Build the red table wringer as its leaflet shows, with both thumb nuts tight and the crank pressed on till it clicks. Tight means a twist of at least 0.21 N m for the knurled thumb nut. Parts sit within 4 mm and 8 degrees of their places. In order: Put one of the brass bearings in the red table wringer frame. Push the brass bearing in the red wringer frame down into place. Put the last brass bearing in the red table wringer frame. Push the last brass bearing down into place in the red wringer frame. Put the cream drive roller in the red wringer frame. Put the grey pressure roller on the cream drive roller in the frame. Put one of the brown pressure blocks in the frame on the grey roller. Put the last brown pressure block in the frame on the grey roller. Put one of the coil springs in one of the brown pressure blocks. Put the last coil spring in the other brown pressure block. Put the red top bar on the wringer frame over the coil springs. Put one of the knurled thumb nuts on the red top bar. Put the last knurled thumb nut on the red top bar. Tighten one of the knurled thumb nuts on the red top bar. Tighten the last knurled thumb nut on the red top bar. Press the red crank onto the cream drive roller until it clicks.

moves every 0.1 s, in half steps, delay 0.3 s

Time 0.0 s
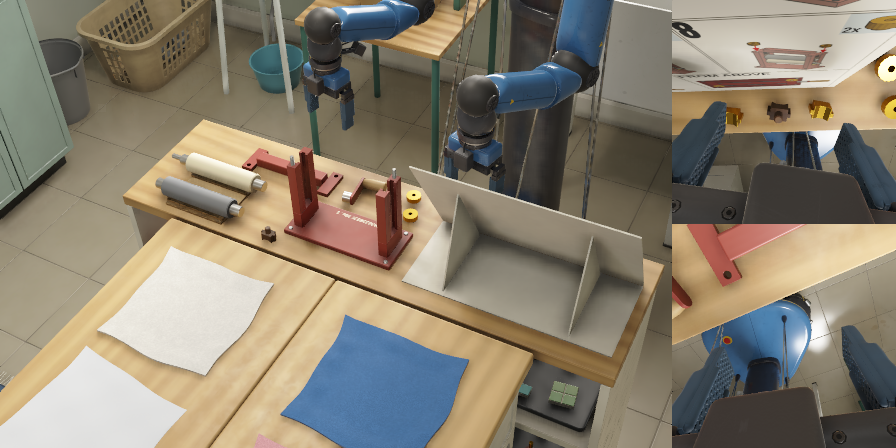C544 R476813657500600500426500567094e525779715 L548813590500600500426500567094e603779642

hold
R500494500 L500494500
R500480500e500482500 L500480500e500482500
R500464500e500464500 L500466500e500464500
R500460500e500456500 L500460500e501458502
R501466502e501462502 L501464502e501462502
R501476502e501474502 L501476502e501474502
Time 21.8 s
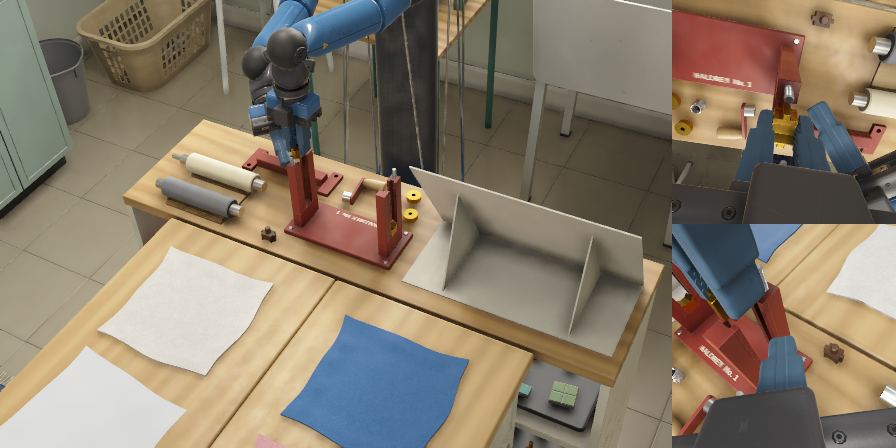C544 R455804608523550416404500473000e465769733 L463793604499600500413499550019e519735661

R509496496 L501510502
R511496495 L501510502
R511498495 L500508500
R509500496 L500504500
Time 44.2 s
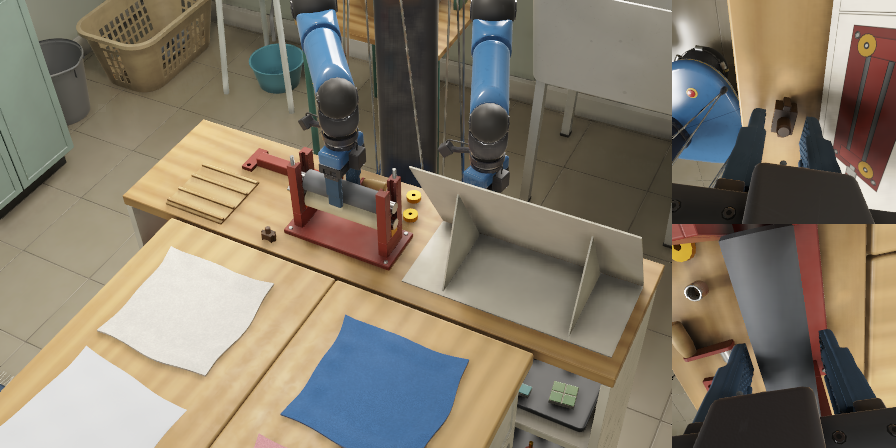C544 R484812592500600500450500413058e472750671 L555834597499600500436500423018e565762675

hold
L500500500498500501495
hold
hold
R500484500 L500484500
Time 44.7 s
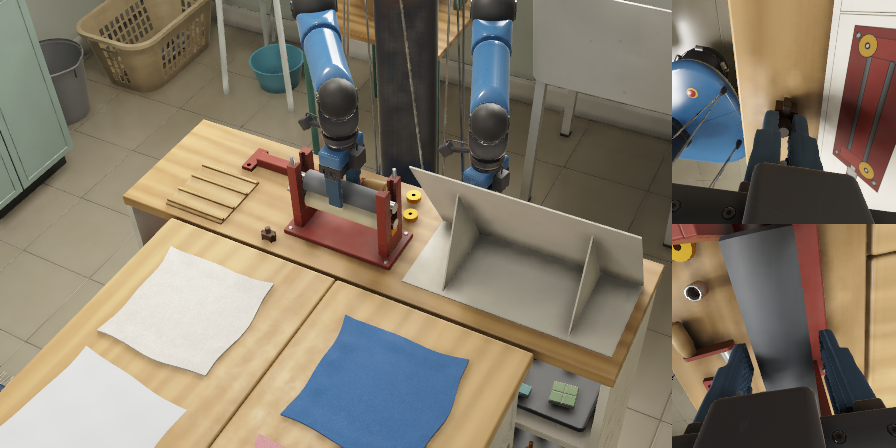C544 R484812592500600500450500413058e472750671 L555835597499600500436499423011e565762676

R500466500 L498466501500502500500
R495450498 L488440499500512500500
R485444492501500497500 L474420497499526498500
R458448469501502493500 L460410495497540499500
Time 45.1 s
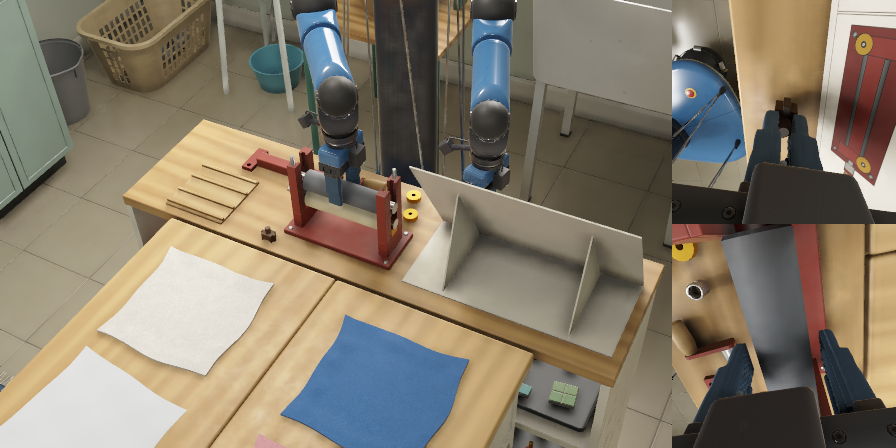C544 R484808592500600500450500413058e472750671 L555831597499600499436499423011e565762677

R429464450501502488500 L446410490497550499500
R408496442498502487500 L439414483497556499500
R401532448491502486500 L437418479496556500500
R400556468489502487500 L436418478496556500500
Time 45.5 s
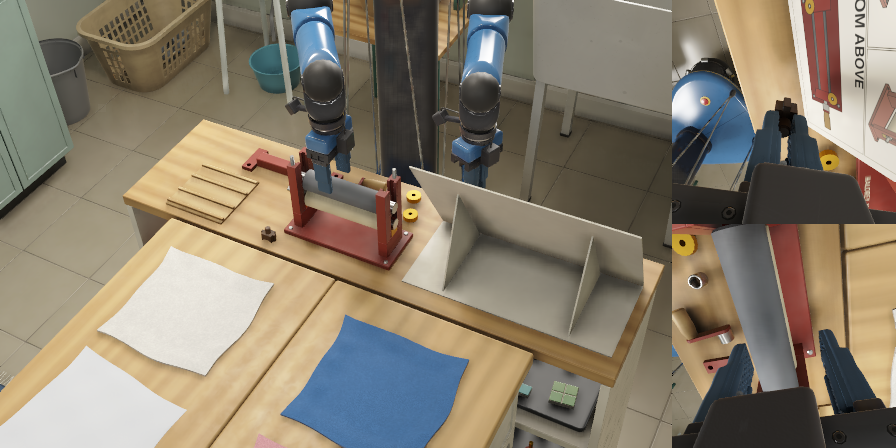C544 R473798584506600500449503414058e467745665 L545810596499600497414498449011e562762676

R405570497488500488500 L435422476497558499500
R422574531488498488500 L434426474497558499500
R441576557490498489500 L431432471496556497500
R464570559492498493500 L426444467498556496500
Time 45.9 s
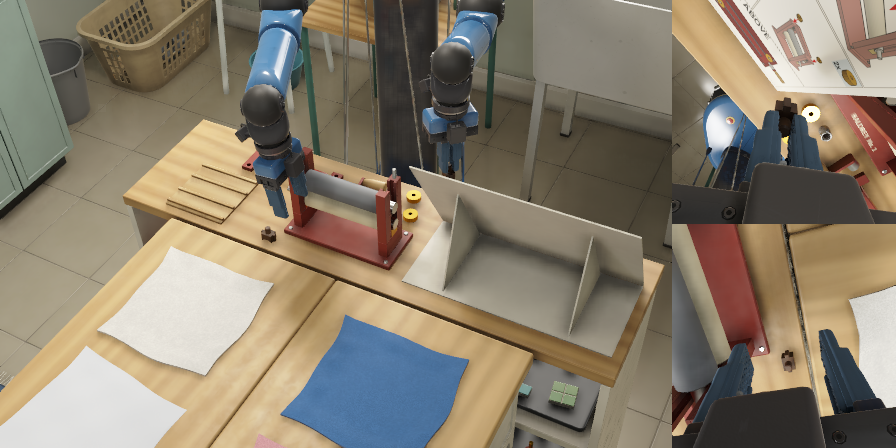C544 R453809578515599494449502414058e455742661 L532794591498600495401497486011e556757668

R483558548 L424458466503556496500
R495542527497500499500 L428482466507550497500
R500528509 L437504471508542498500
R500516500 L460522482506526499500
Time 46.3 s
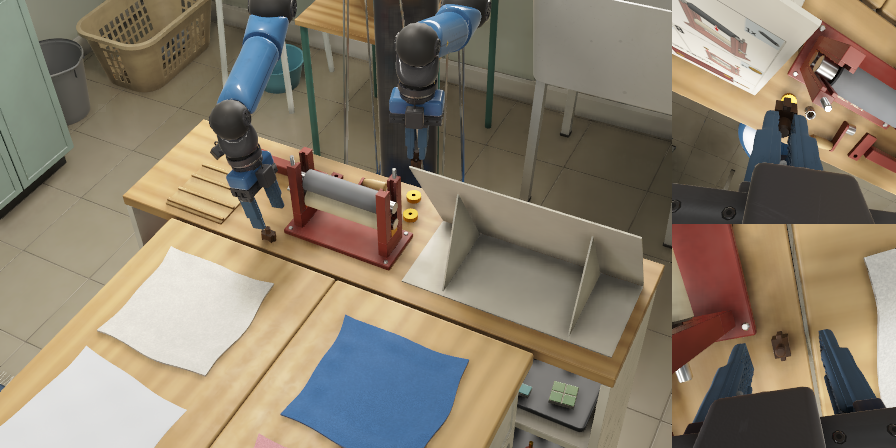C544 R445824590521597489450501413058e450751673 L516782584498600495404500529011e546747657

L482532491502512499500
L495532498
R502496504 L499522503
L502510504
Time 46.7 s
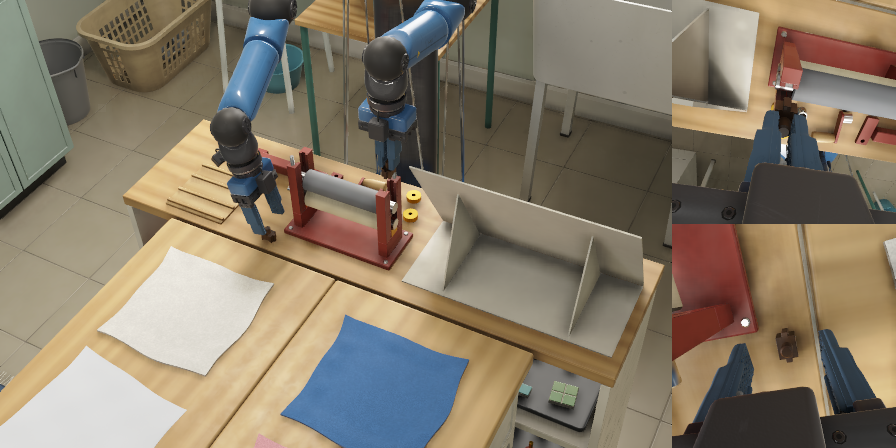C544 R444828591521597488450500413058e450752674 L506786579500600501413500549011e540739651

hold
hold
hold
hold
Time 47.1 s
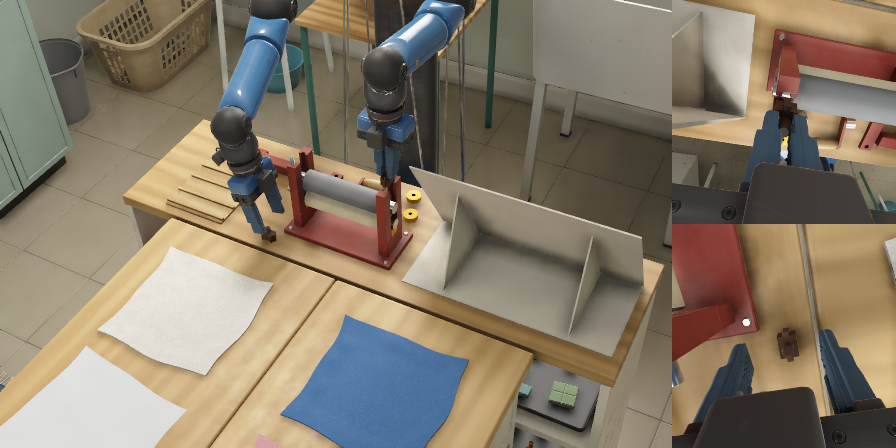C544 R444828591521597488450500413058e450752674 L506789580500600500413500549011e541740651

hold
R502500499
hold
hold
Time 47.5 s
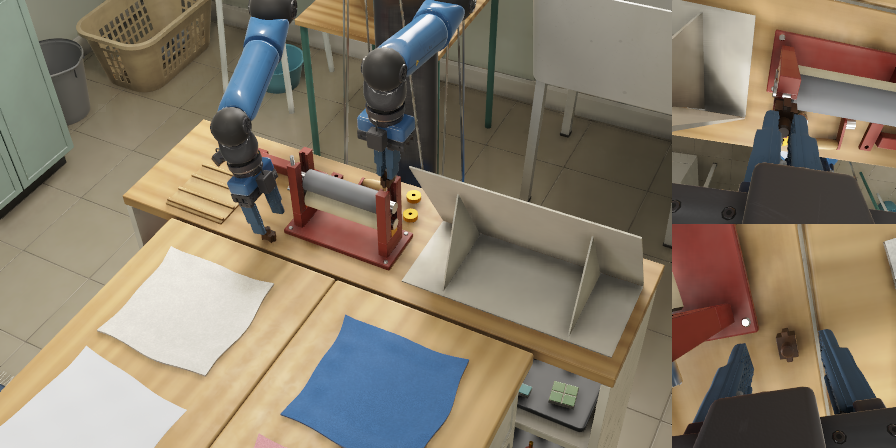C544 R444828591521597488450500413058e450752674 L506789580500600500413500549011e541740651

hold
R500502500500500500474 L500502500
R498506501 L500504500500502500500
R498510501 L501506502
R500510500 L501506502499502498500
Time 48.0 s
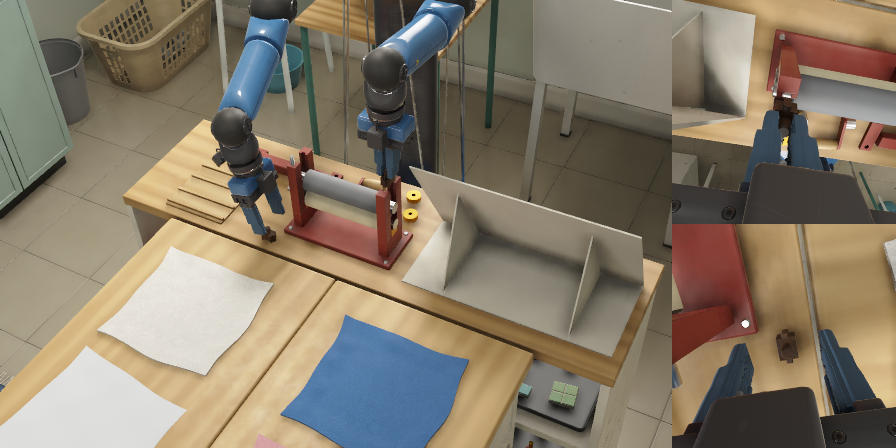C544 R445828591521597488450500413058e450751673 L506789580500600500413500549011e541740651

R500510500 L500508500
R500510500 L500510500
R500510500 L500510500
R500510500 L500510500
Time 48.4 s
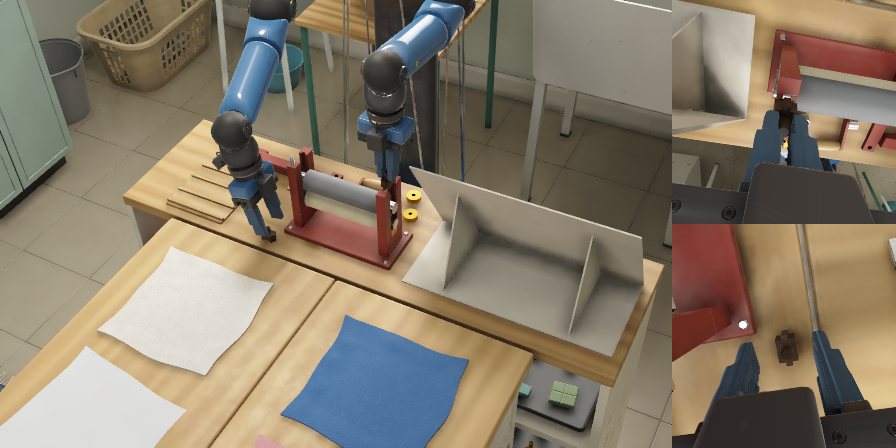C544 R444831591521597488450500413032e450751672 L506791580500600500414500551011e540740651

R500510500 L501510502
R500508500 L501510502
R500504500 L500510500
L500510500
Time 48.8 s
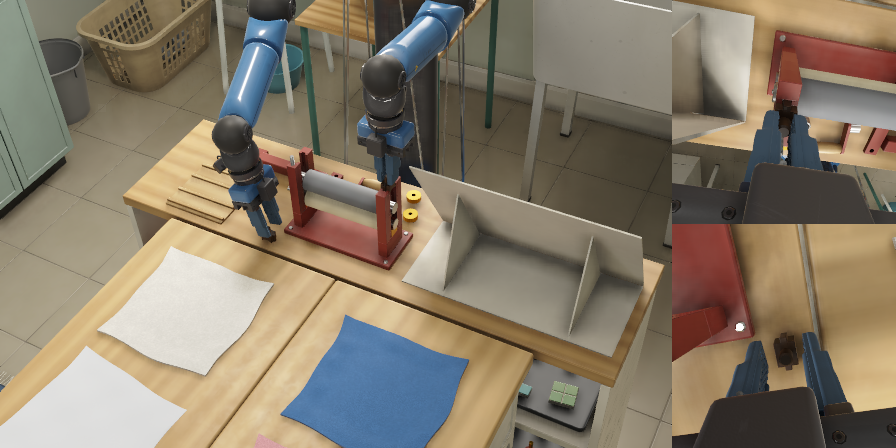C544 R444833591521597488450500413032e450750671 L506794580500600500414500551011e541740652

L500508500
L500508500
hold
hold
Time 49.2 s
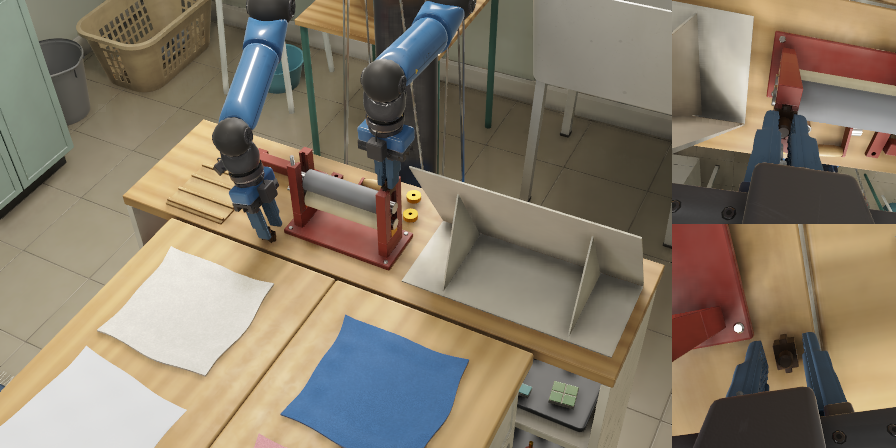C544 R444834591521597488450500413032e450749671 L506796580501600500414500551011e541740652

L501500502
hold
R501500502500500500475 L500500500502500499514
hold
hold
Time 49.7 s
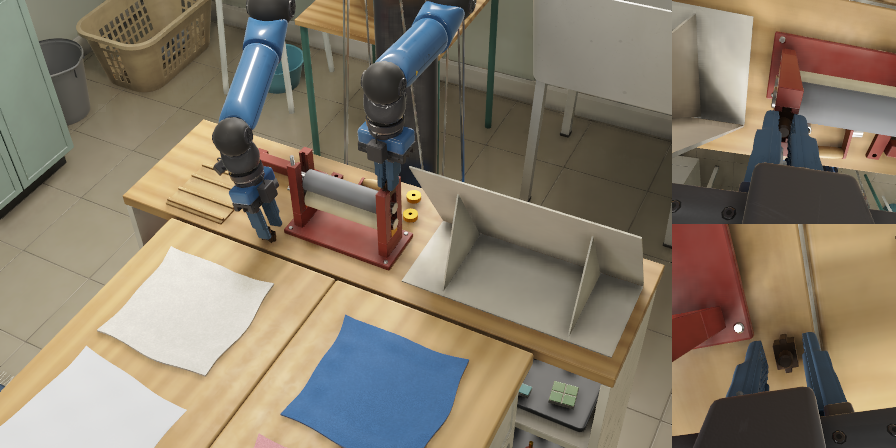C544 R444834591521597488450500413032e450749671 L506796580500600500414500551011e541740652

hold
hold
hold
hold
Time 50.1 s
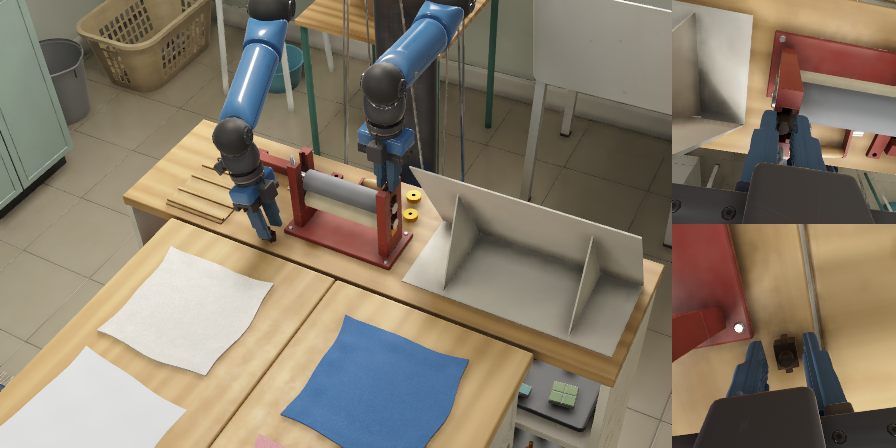C544 R444834591521597488450500413014e450750671 L506796579501600501414500551025e540739651

hold
R500484500500500500495 L501484502498500501514
R498468501500502500500 L506466504498498501500
R492448511503516501500 L522454514498494501500
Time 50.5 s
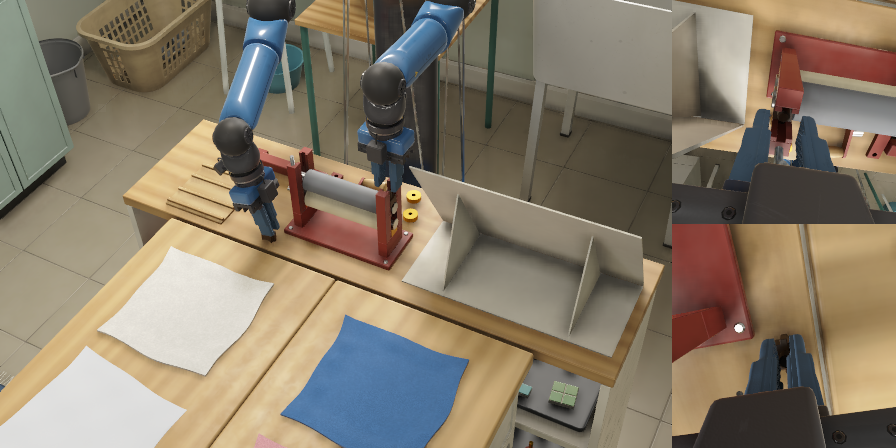C544 R444833591521597488450500413011e450750671 L506796580501600501414500551025e540739651

R484430523505534502500 L545452525498488501500
R485424534508548503500 L571468532496482500500
R489426537508558503500 L593492531493478499500
R495426536507564505500 L610514520493476499500
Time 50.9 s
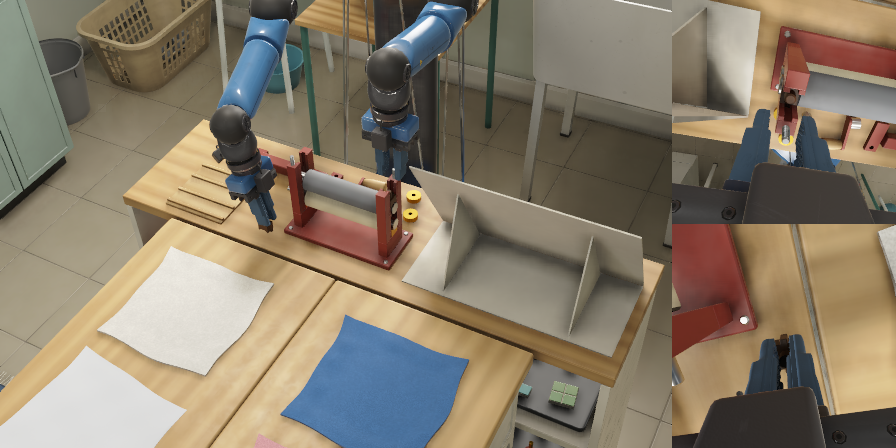C544 R442823593519597487439501421011e451754678 L511787582500600499411501546038e544744654

R504428531505564506500 L617528508492476497500
R513430527503564505500 L616536497490478498500
R521430525503564505500 L613540490488478497500
R528432526500564504500 L612544484488478497500
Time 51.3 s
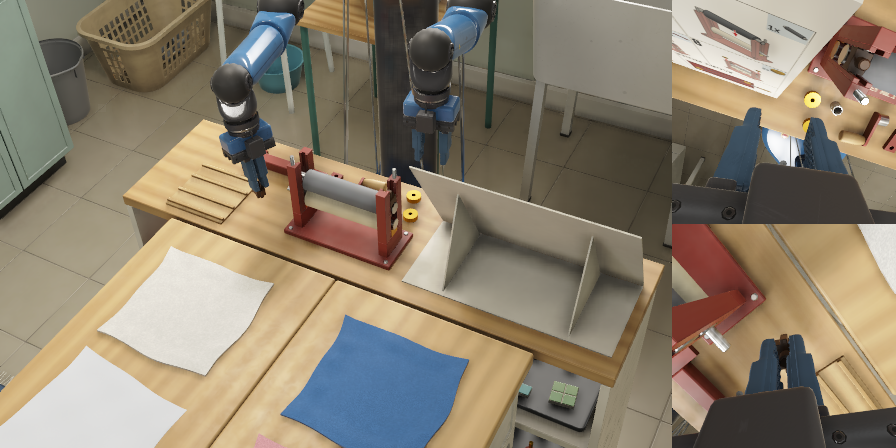C544 R442804602507599485408501462011e454760687 L537790587502600492404504528039e555754664

R534434524497564504500 L609544478486478498500
R545440514494564501500 L609546474484476499500
R554448501493562499500 L610546469485476501500
R558464483493554499500 L610546465485478501500
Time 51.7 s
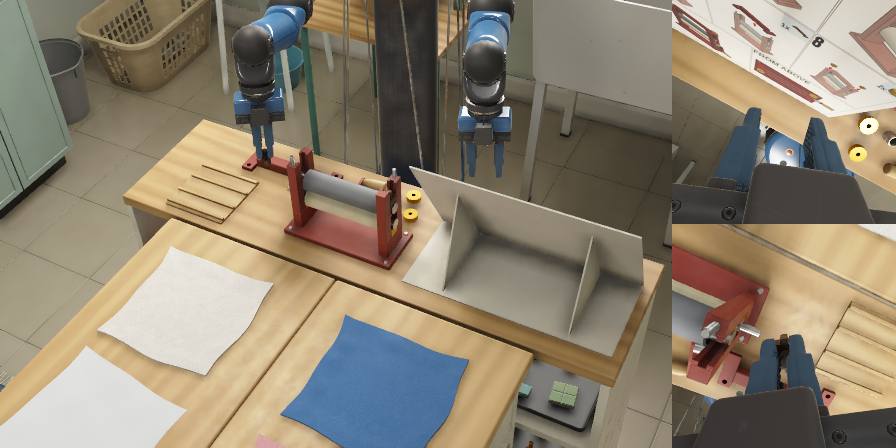C544 R448790607495598482401497510011e459762691 L562800582505598482401507511039e565759670

R556482473490544498500 L608546461483478502500
R538508477492528497500 L606548458483478502500
R516524488496512497500 L605548456480480501500
R504526498 L602546458480480501500
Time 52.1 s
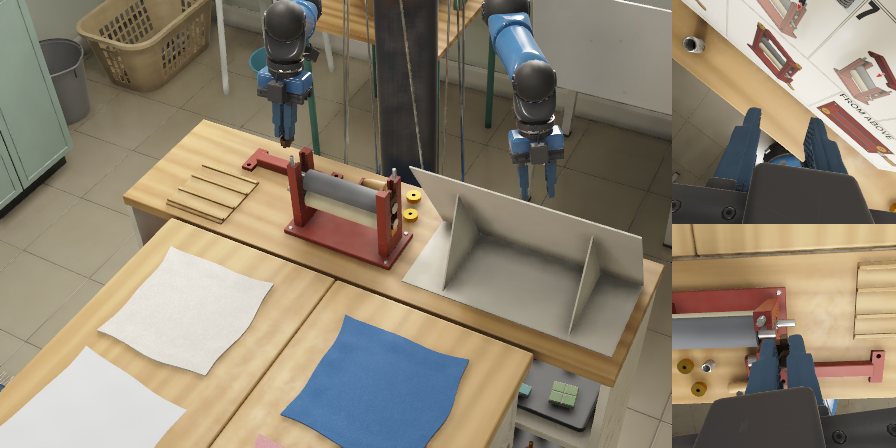C544 R459783604489597480410499544011e464761688 L583809576507596473400506495039e573760671

R501520502 L595544458481480502500
R501510502 L575542466484484503500
R500504500 L553540477487490502500
L527534487
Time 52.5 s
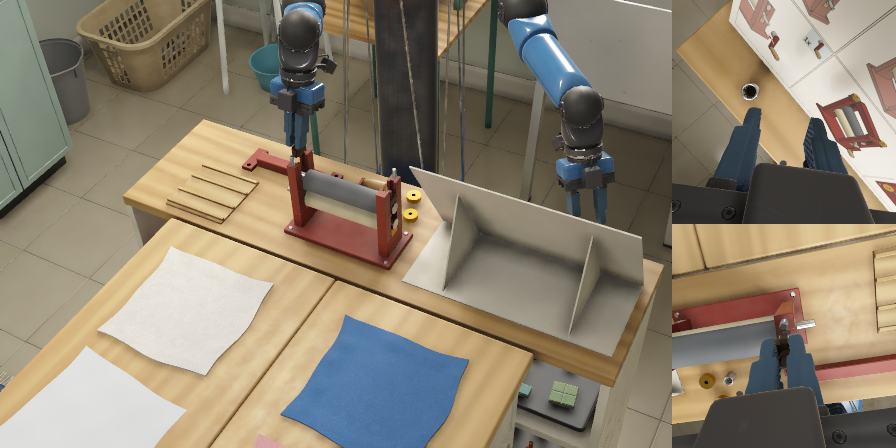C544 R461788602489597479413501549011e465761689 L606820566510592462402502479039e581756666

L506524495
L497510499
hold
hold
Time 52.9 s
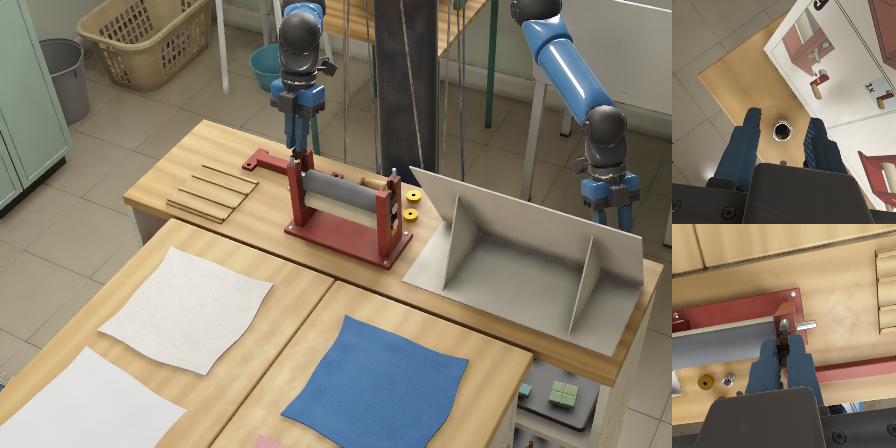C544 R462789602489597479413501549011e465762689 L613828563511590458403500474039e585753662

hold
L500502500500498500500
L500506500
R501502502501502502500 L500508500
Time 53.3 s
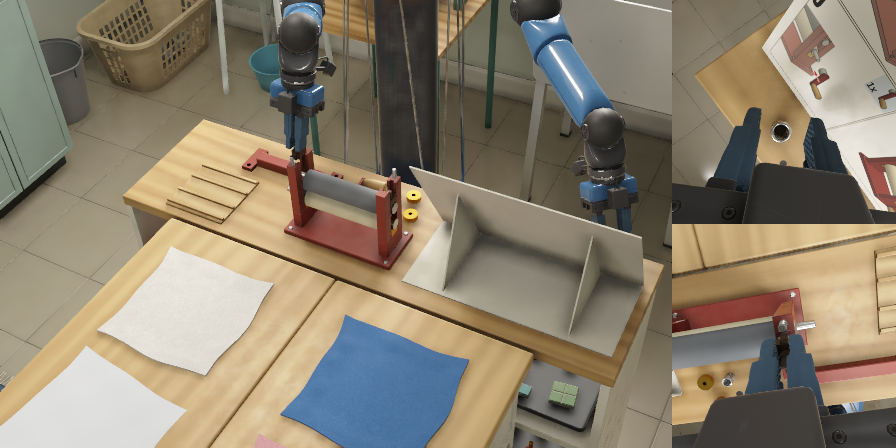C544 R461789602489597479413501549011e465762689 L613828563511590458403500474039e585753662

L498508501
R499504503 L498510501
R499506503 L498510501
R500508500 L498510501
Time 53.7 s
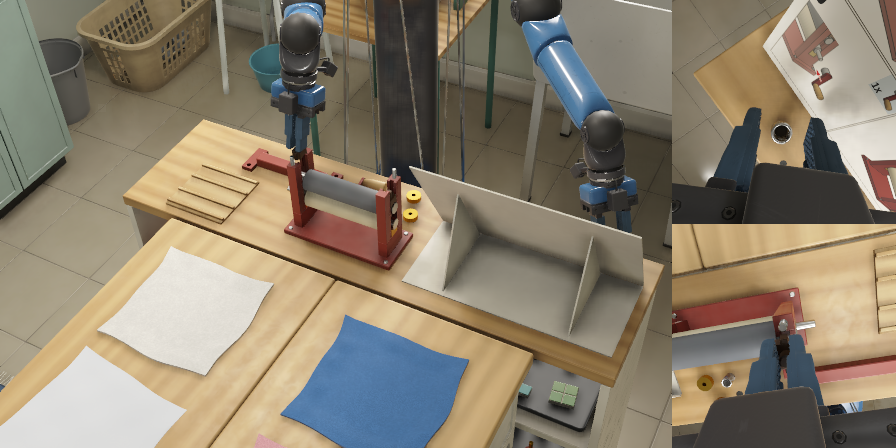C544 R462789602488597479413500550011e465762689 L613830563512590458404500473039e585753661

R500508500 L498510501501500502500
R500508500 L500510500
R500508500 L500510500
R500508500 L500510500
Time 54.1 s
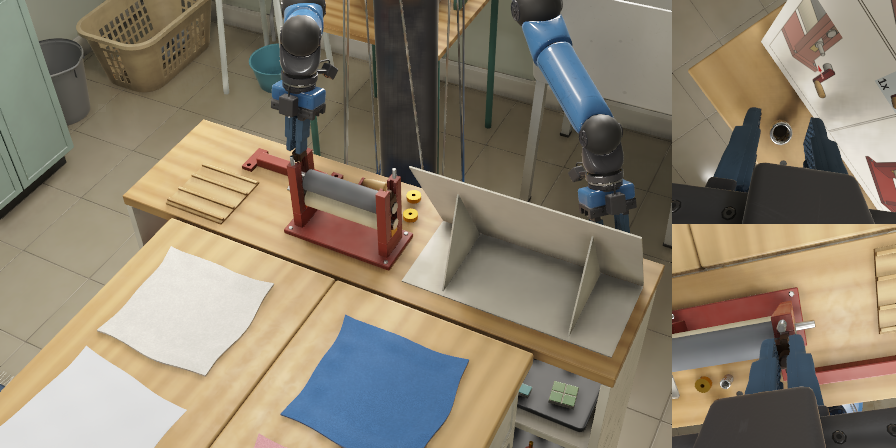C544 R461791603488597479413500550011e465762690 L613832563511590458404500473039e585752660

R501508502 L500510500
R501510502
R500510500
R500508500
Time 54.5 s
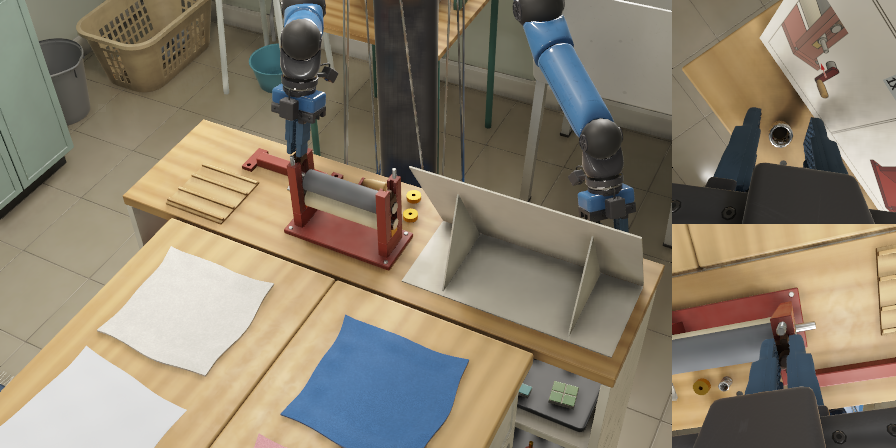C544 R461793603488597479413500550011e465762691 L613835563511590458404499473039e585750659

R500506500
hold
hold
R500498500498500501514 L501500502500500500477
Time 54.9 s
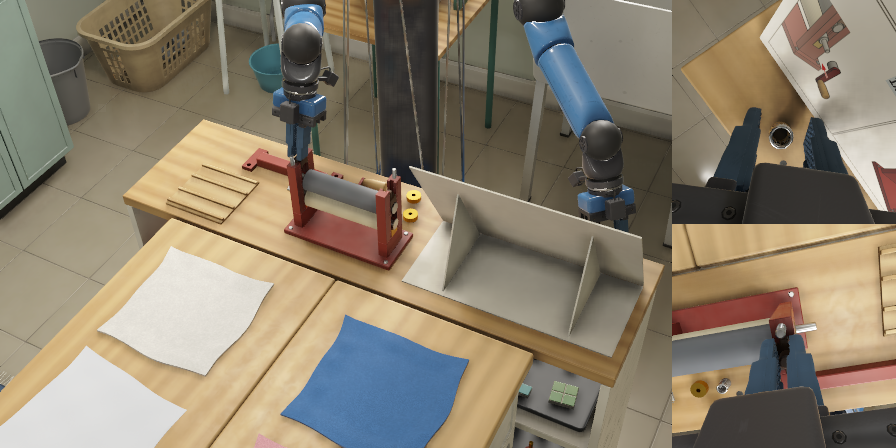C544 R461795603488597479413500550011e465762691 L613835563511590458404499473039e585750658

hold
R501500502 L500498500
hold
hold
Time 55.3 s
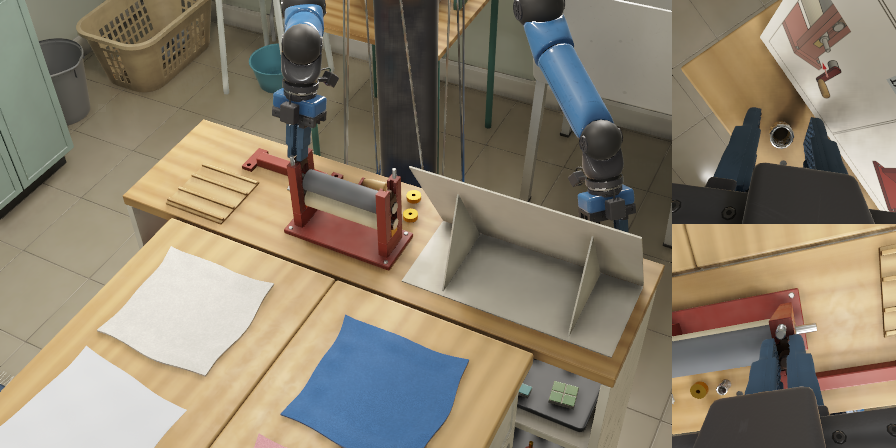C544 R461795603488597479413500550011e465762691 L613835563511590458404500473039e585751659

hold
hold
L500500500500500500494
hold
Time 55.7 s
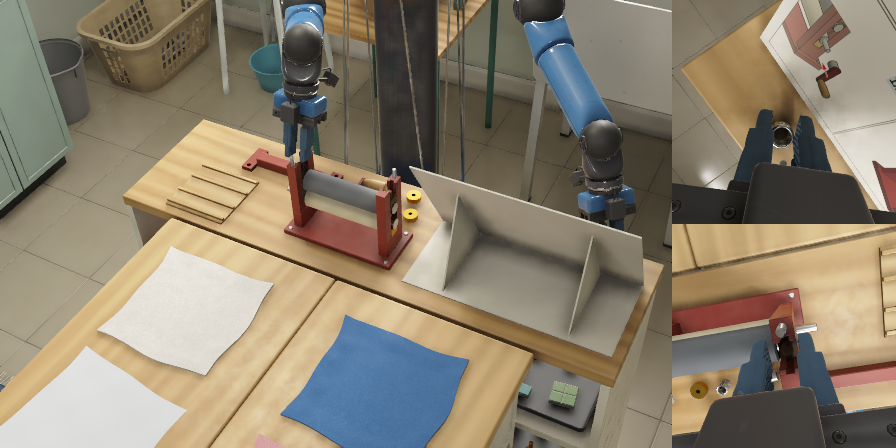C544 R462795603488597478413500550025e465763692 L613835563511590458404500473020e585751659

hold
R500484500 L499484503
R503470505502502499500 L495464503
R518466527501508497500 L473440509502506499500
R535474550502518495500 L445424520504512498500
R551502564506526490500 L422422531504516500500
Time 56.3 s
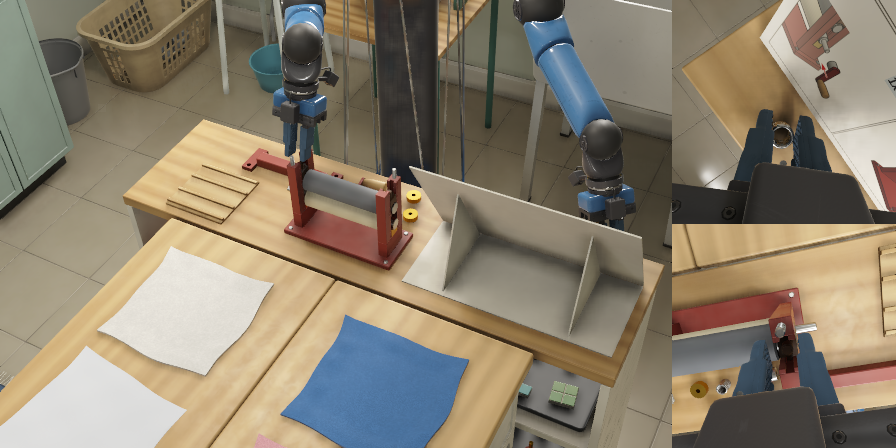C544 R462793603488597479413500550025e465762691 L613832563511590458404500473020e585752661

R563532570509532487500 L406428536504520500500
R563564561511534486500 L398432536506524499500
R559588549513534485500 L395436535507524501500
R551600542514534487500 L394438533505524502500
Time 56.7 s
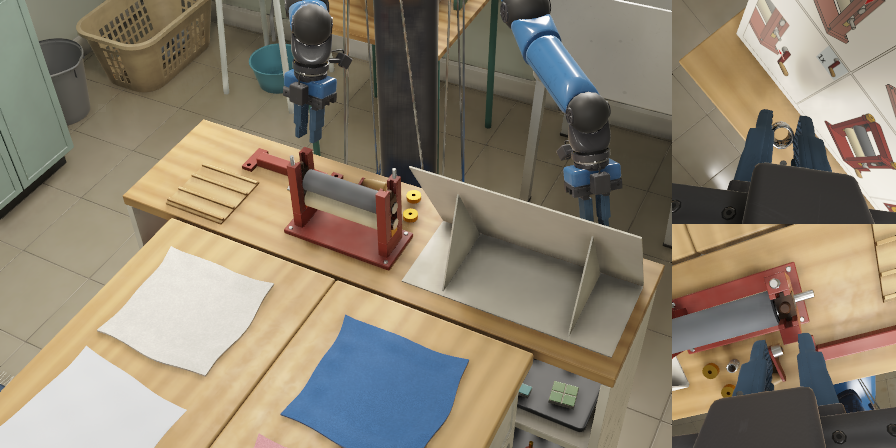C544 R471791614490598483422503563025e467765698 L599816568508591459402501483020e577760672

R545598538514532489500 L391440533505524502500
R539578535511522490500 L389440532504524503500
R530554530506512495500 L387442528504526503500
R518528518503506496500 L387446524504526503500
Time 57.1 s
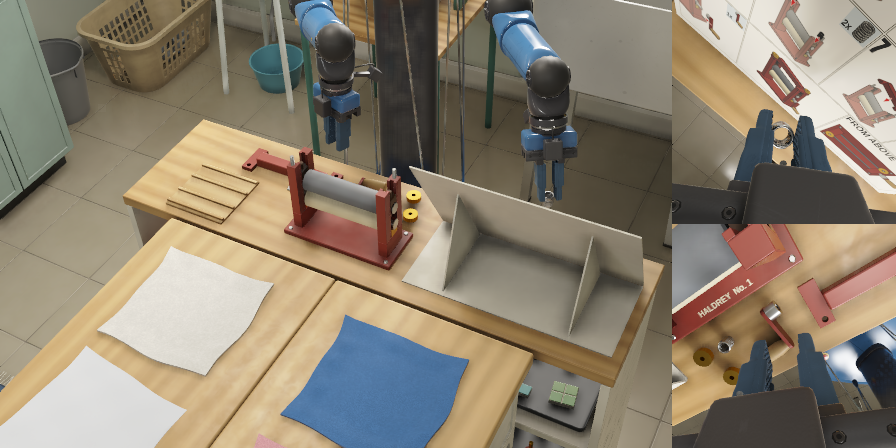C544 R483810625497600495442502581025e468767705 L576802576501592462400501501020e571763677

L388450516501524502500
L384454509499524503500
L379458503497526504500
L376464496495526504500
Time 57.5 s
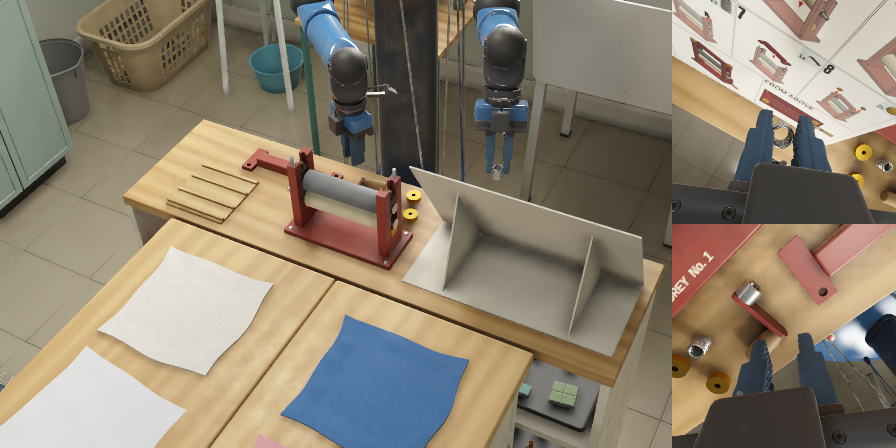C544 R489821630500600500449500586025e468767707 L552789582493593464402500519020e564762677

L375474489495524504500
L381492484495522503500
L397510479493520503500
L431528482495514503500
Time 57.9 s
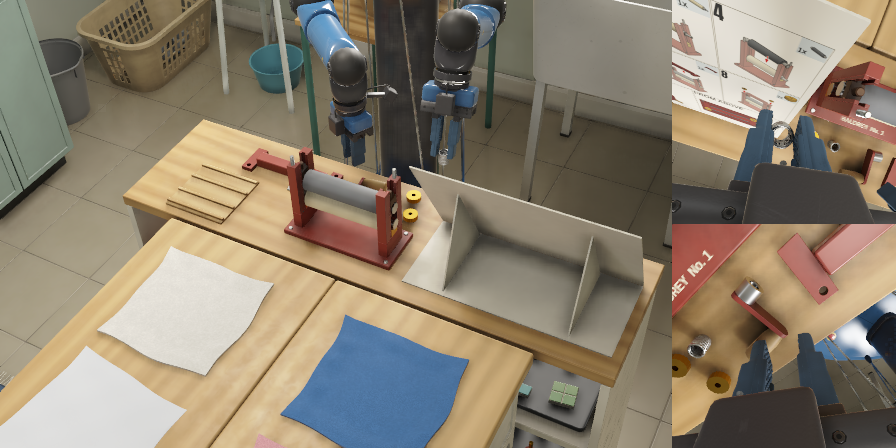C544 R489820630500600500449500586025e468767707 L525781582484592464407499538020e556759672

L466538490496508502500
L489536496
L500526500
L501512502
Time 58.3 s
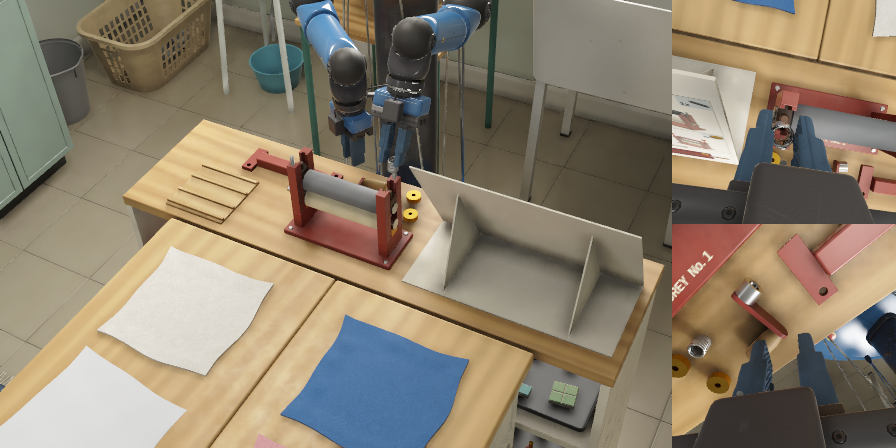C544 R488820630500600500449501586025e468767707 L506784578479590463413500549020e550756669

hold
L500500500
hold
hold
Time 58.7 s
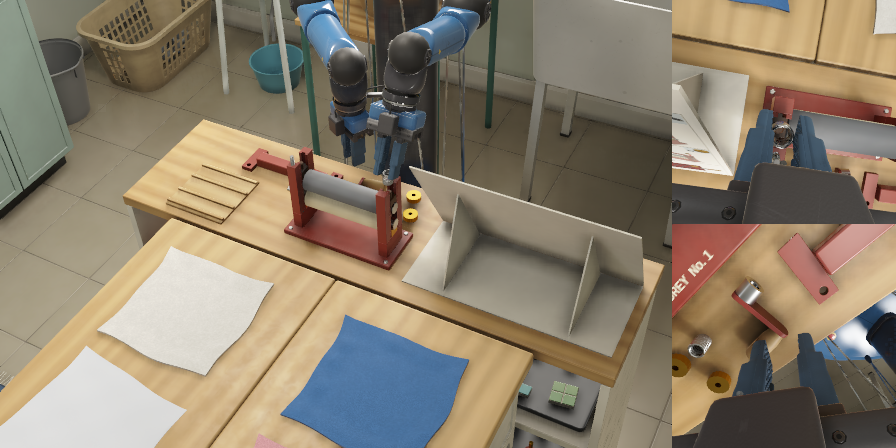C544 R489820630500600500449501586025e468767707 L505789578478590463413499550020e550757670

hold
hold
L503504501
L501508502
L500510500
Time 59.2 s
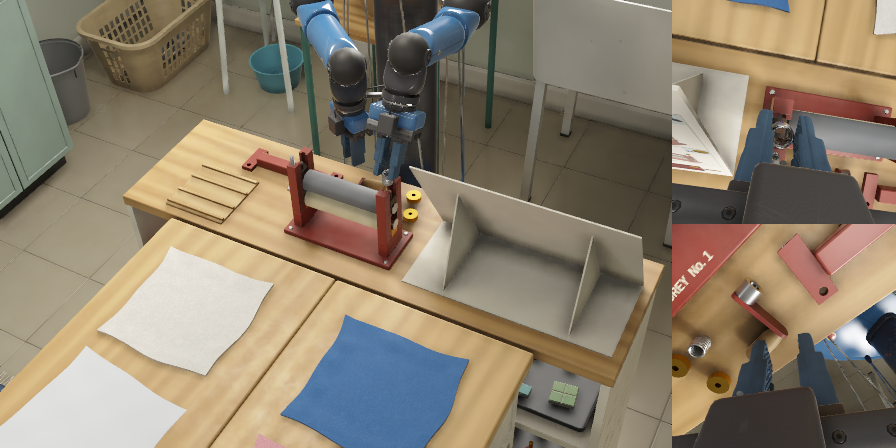C544 R488820630500600500449501586025e468767707 L505789578478590463413499550020e550757670

L500510500
L500510500
L500510500
L501510502
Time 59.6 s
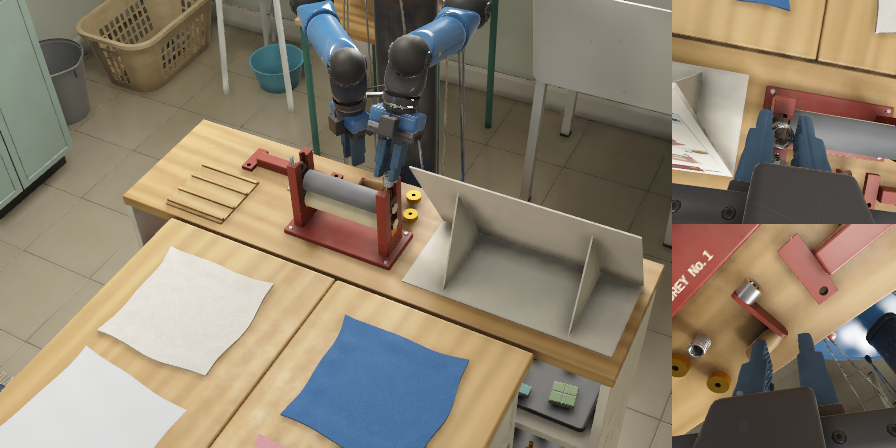C544 R488820630500600500449501586025e468767707 L505791578478590463413499550020e551757670

L501510502
L500508500
L500504500
hold
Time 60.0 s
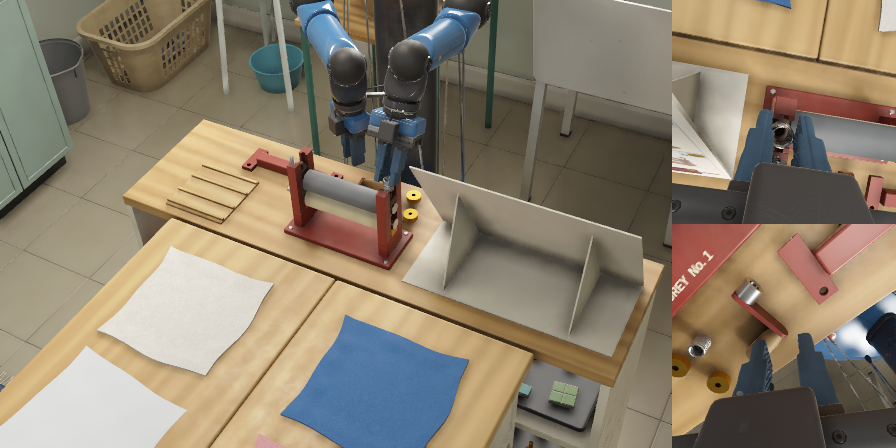C544 R489820630500600500449501586025e468767707 L505794578478590463413499550020e551757671

hold
L500500500498498501515
L500500500498498501513
L501500502500500500500
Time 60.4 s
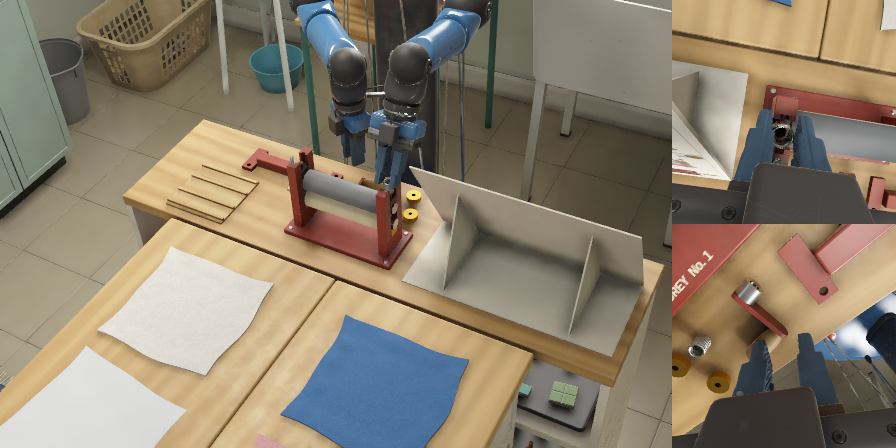C544 R488820630500600500449501586025e468767707 L505794578478590462413499549020e551757671

hold
hold
hold
hold
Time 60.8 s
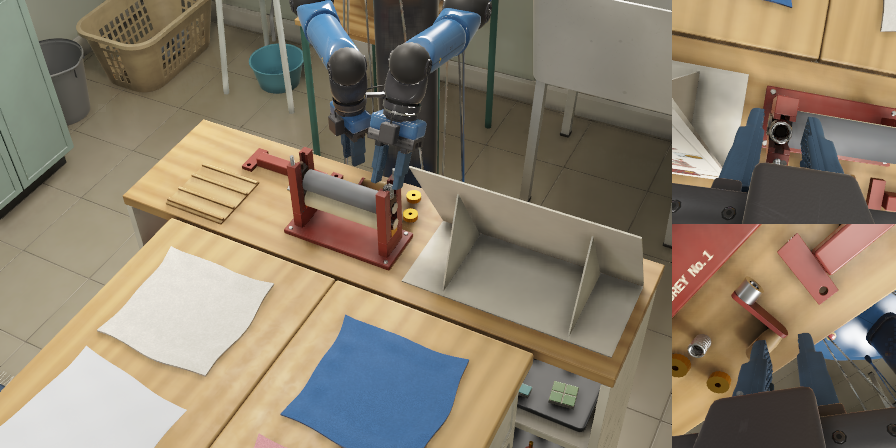C544 R489820630500600500449501586025e468767707 L505795578478590462413499549034e551758671

hold
R500500500500500500514 L500484500
R500498500 L504466505
R502488499498500501500 L520452519505500502500
R507482492497500504500 L542452535510500502500
R522494472495500509500 L572476543512500497500
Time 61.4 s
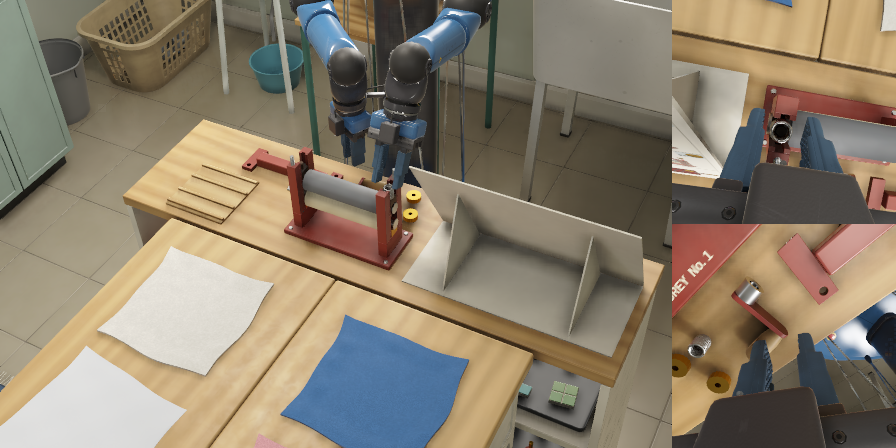C544 R489820630500600500449501586025e468767707 L505792578478590462413499549033e551757671

R538512446494500514500 L594510543514500493500
R554520423490500520500 L604544532517500489500
R560522413487500524500 L603568521516502488500
R551524426487500520500 L600580518514502487500
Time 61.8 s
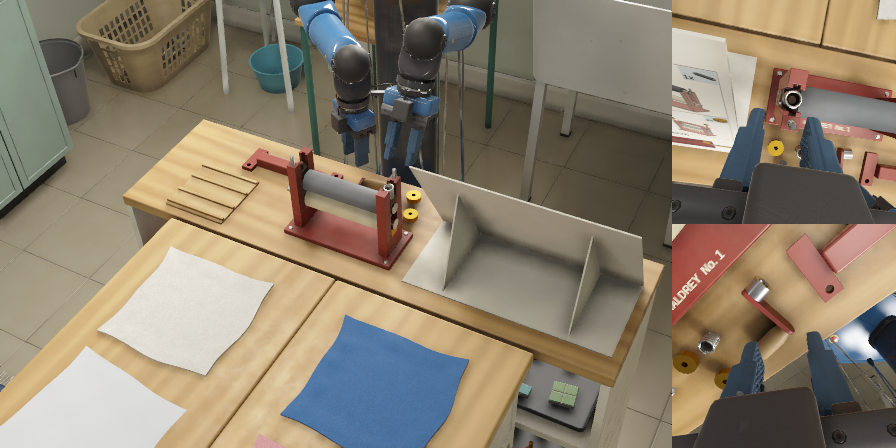C544 R492819625496600497449501586039e471765701 L517785586479592468413497549033e557760675

R535526452490500511500 L594578519512500488500
R516524479494500505500 L578560518507500492500
R502520495 L557538517503500496500
R498512501 L530518512501500497500
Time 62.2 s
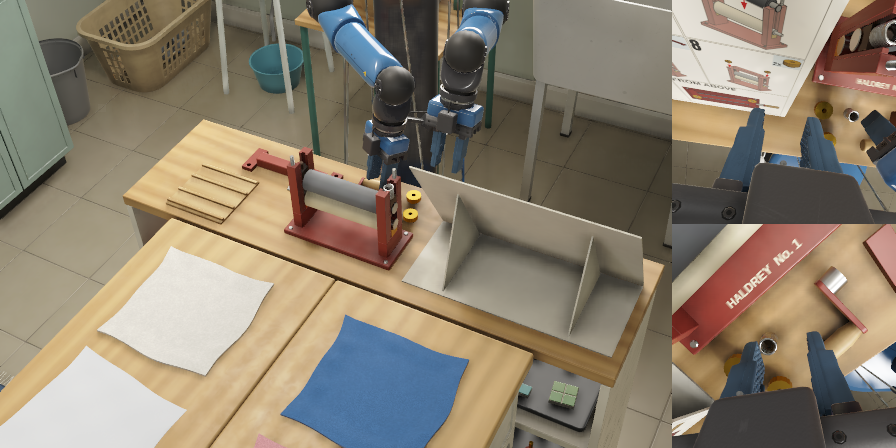C544 R503825608480597489449499586039e482758687 L540800590487597479413499550033e564763679

hold
R500500500
hold
hold
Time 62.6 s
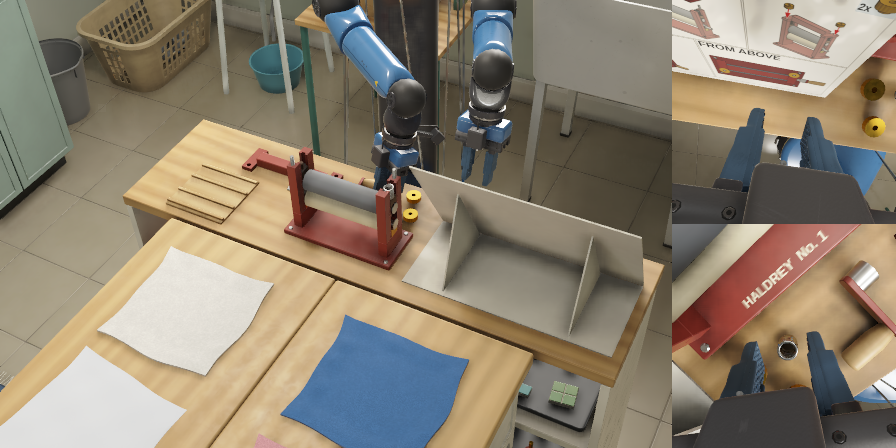C544 R504828607479597487449500586039e483757686 L550808593489598482413500550033e566764682

hold
R501506502
R500514500
R500520500
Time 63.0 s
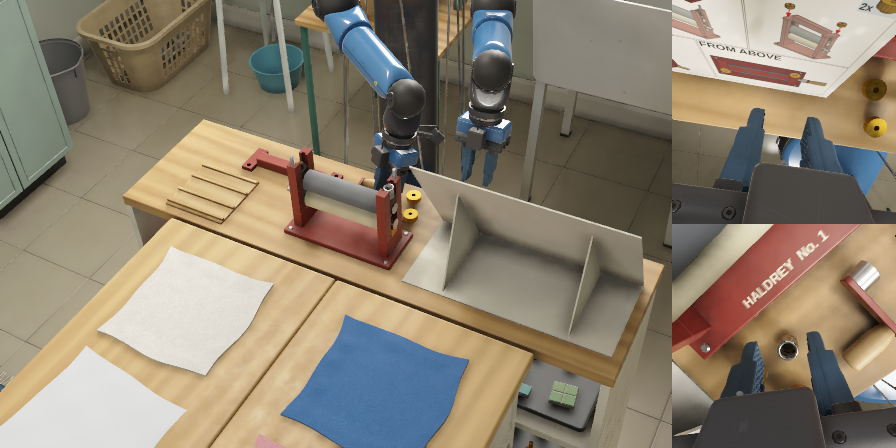C544 R504828607479597487449500586039e483757686 L550808593489598482413500550033e566764682

R500522500
R500520500
R500516500
R498508501
